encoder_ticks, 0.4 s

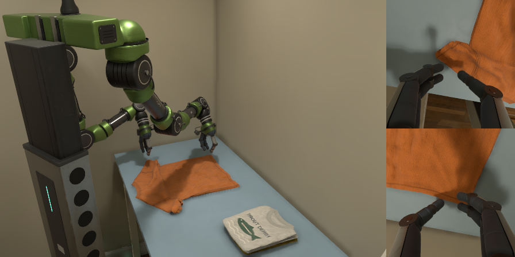R joints -16 35 55 -37 -107 -70, 639 -130 885, 0 0 -100, 17 99 0, 24, tips 0 -21 145, 12 20 146, -12 20 147. L joints -6 -1 107 42 -113 88, 424 117 886, -1 1 -100, -37 -93 0, 26, tips 0 22 145, 12 -21 147, -12 -21 147. Torso joints 688. Base. Camera -640 -1100 1693, 70 59 -39, 63 -77 -3
1865,2448,2679,1621,835,1254,24,0,-21,145,12,20,146,-12,20,147,1981,2034,3266,2522,768,3053,26,0,22,145,12,-21,147,-12,-21,147,688,0,0,2048

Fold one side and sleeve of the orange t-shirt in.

1864,2442,2692,1621,830,1251,24,0,-20,145,12,20,146,-12,20,147,1981,2030,3273,2522,767,3053,26,0,22,145,12,-21,147,-12,-21,147,688,33,-26,2110
